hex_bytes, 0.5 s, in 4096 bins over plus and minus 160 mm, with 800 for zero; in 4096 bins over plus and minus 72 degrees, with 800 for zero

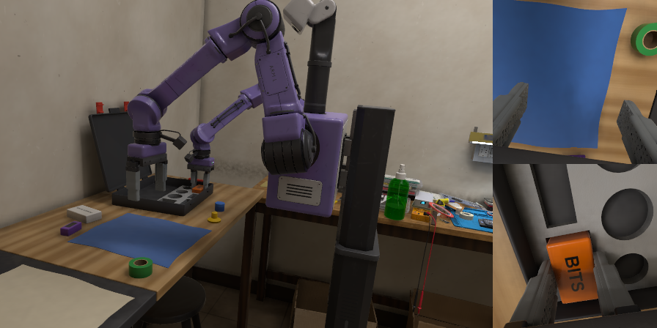R -156 395 1364, 0 100 0, -97 0 24, 39. L -232 272 877, 2 100 -1, -40 0 -92, 94. Base. Camera 1226, 2 21 98, 100 -7 0

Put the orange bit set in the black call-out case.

800800800800800800FF736659592E840873CBA000800800800
